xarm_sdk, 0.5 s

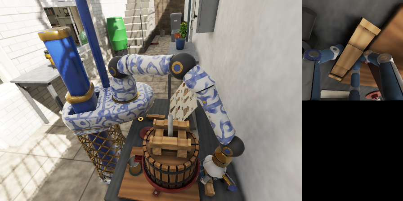R 368 -419 34, -18 7 -98, -93 32 19, 21, tips 0 -28 146, 6 12 141, -6 12 141. Base. Camera 117 -675 701, 10 80 -58, 98 -18 -8
arm.set_servo_cartesian([367.8, -418.8, 33.5, 168.9, 0.6, -109.4])
arm.set_gripper_position(124)
arm.move_thumb(0.0, -27.9, 146.3)
arm.move_index(6.3, 12.1, 140.5)
arm.move_middle(-6.2, 12.1, 140.6)
base.move(0.0, 0.0, 0.0)

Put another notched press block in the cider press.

arm.set_servo_cartesian([371.1, -419.6, 137.0, 170.1, 0.6, -109.4])
arm.set_gripper_position(35)
arm.move_thumb(0.0, -1.8, 134.8)
arm.move_index(-3.5, -2.0, 132.0)
arm.move_middle(3.8, -2.0, 132.1)
base.move(-0.2, 0.1, 0.0)
